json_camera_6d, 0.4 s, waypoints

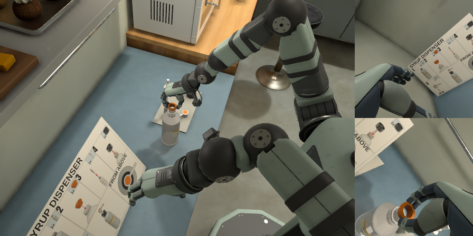R -19 -47 1003, -6 61 79, -96 -24 12, 27, tips 13 18 104, 20 58 105, 5 58 105, -9 36 47. L -40 158 574, -6 61 79, 100 6 3, 81, tips 13 10 103, 18 -89 104, 3 -89 105, -11 -90 102. Base. Camera 989, 7 -61 -79
{"right": {"position": [-0.019, -0.047, 1.003], "rotation": [-0.259, 0.753, -0.604, -0.964, -0.239, 0.116], "gripper": 0.027, "thumb": [0.013, 0.018, 0.104], "index": [0.020, 0.058, 0.105], "middle": [0.005, 0.058, 0.105], "ring": [-0.009, 0.036, 0.047]}, "left": {"position": [-0.040, 0.158, 0.574], "rotation": [0.026, -0.788, 0.616, 0.998, 0.060, 0.035], "gripper": 0.081, "thumb": [0.013, 0.010, 0.103], "index": [0.018, -0.089, 0.104], "middle": [0.003, -0.089, 0.105], "ring": [-0.011, -0.090, 0.102]}, "base": [0.000, 0.000, 0.000]}

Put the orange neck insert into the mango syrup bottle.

{"right": {"position": [-0.020, -0.044, 1.005], "rotation": [-0.253, 0.751, -0.610, -0.965, -0.237, 0.109], "gripper": 0.012, "thumb": [0.014, 0.032, 0.101], "index": [0.019, 0.050, 0.103], "middle": [0.005, 0.051, 0.103], "ring": [-0.009, 0.035, 0.047]}, "left": {"position": [-0.039, 0.157, 0.574], "rotation": [0.026, -0.788, 0.615, 0.998, 0.060, 0.034], "gripper": 0.081, "thumb": [0.013, 0.010, 0.103], "index": [0.018, -0.089, 0.104], "middle": [0.003, -0.089, 0.105], "ring": [-0.011, -0.090, 0.102]}, "base": [0.000, 0.000, 0.000]}
